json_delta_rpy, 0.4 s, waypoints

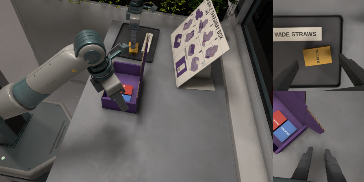R 646 -130 981, 31 6 -95, 61 -78 15, 30. L 613 360 877, 0 -1 -100, 8 -100 1, 103. Base. Camera 721 -516 1565, -4 61 -79, 99 16 7

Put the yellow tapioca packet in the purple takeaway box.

{"left": {"position": {"x": -0.5, "y": 0.7, "z": -59.0}, "rotation": {"roll": 0.2, "pitch": 0.0, "yaw": 0.0}}}
